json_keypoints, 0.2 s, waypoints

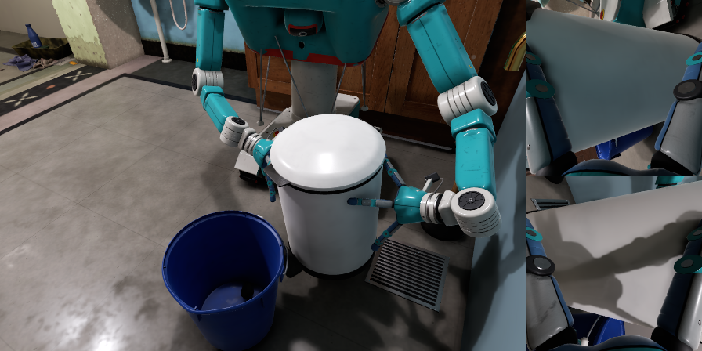R 437 144 325, 10 96 -27, 86 5 51, 126, tips 0 -105 99, 106 0 98, 0 105 98, -102 0 102. L 472 351 334, -21 -89 -41, -77 41 -50, 126, tips 0 105 99, 105 0 98, 0 -106 98, -103 0 102. Camera 1060 454 871, -65 -43 -62, -51 86 -7
{"right": {"points": [424.9, 28.9, 357.3, 374.7, 139.9, 287.2, 499.7, 147.7, 362.4], "thumb": [0.0, -104.8, 99.1], "index": [105.7, 0.0, 98.0], "middle": [0.0, 105.4, 98.4], "ring": [-102.3, 0.0, 102.3]}, "left": {"points": [497.0, 457.6, 383.6, 416.3, 380.8, 298.0, 528.3, 321.3, 370.4], "thumb": [0.0, 104.7, 99.3], "index": [105.5, 0.0, 98.2], "middle": [0.0, -105.5, 98.1], "ring": [-102.6, 0.0, 101.8]}}

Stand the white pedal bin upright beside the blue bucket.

{"right": {"points": [411.9, 60.5, 355.6, 367.9, 164.8, 272.4, 487.6, 178.8, 355.1], "thumb": [0.0, -104.5, 99.6], "index": [101.5, 0.0, 103.2], "middle": [0.0, 106.1, 96.9], "ring": [-104.8, 0.0, 99.1]}, "left": {"points": [497.6, 449.1, 387.7, 421.4, 395.7, 282.4, 520.0, 314.7, 353.4], "thumb": [0.0, 105.2, 98.9], "index": [102.5, 0.0, 101.7], "middle": [0.0, -105.2, 97.5], "ring": [-105.1, 0.0, 98.4]}}
